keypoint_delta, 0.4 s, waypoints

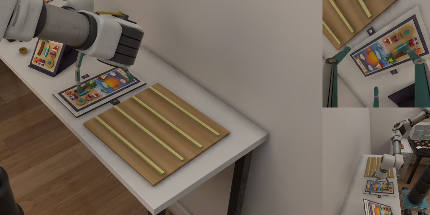R -186 880 1205, 17 97 14, -92 11 36, 175, tips 0 -96 200, 83 49 199, -83 48 200. Base. Camera 925, 0 65 76, 100 0 0

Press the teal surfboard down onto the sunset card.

R501492500501500500501500500i501498500m500500500 B500500500
